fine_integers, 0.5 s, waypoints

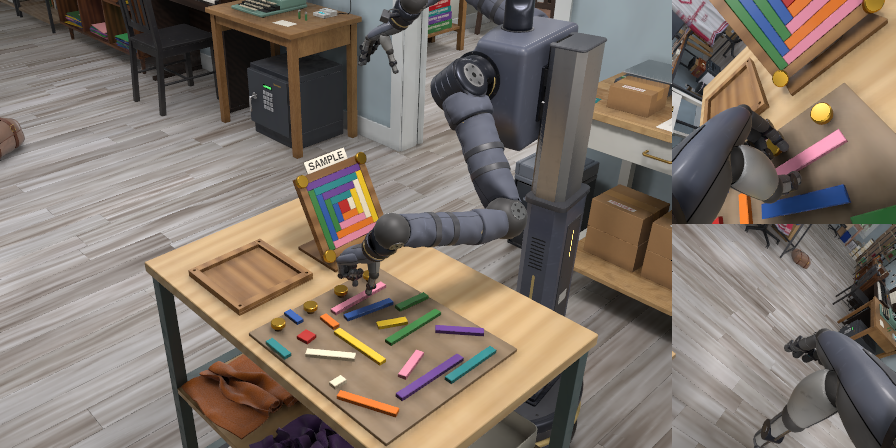R 438 54 341, 0 0 -100, 100 0 0, 96, tips 15 -12 123, 21 106 124, 4 106 125, -13 107 122, -28 104 102. L 63 598 48, 0 0 -100, -99 15 0, 16, tips 15 -25 125, 15 -69 126, 6 -44 74, -10 -40 66, -22 -39 60. Base. Camera -774 1639 992, 57 -65 -51, -76 -65 -2
43785,5423,34098,-22214,-22213,8,9600,1493,-1203,12306,2112,10564,12424,394,10632,12533,-1255,10667,12163,-2816,10435,10223,6258,59805,4820,-20484,23769,-23,1591,1499,-2538,12464,1527,-6901,12562,628,-4357,7437,-1003,-4039,6643,-2165,-3877,6002,0,0,0

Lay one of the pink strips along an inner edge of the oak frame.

43761,5364,34122,-22214,-22214,3,9600,1492,-1200,12307,2112,10562,12425,393,10631,12533,-1256,10666,12164,-2816,10434,10224,6536,59905,1674,-20495,23768,-14,1622,1476,-2509,12467,1516,-6891,12583,623,-4353,7442,-1005,-4041,6651,-2074,-3875,5974,-1,0,1
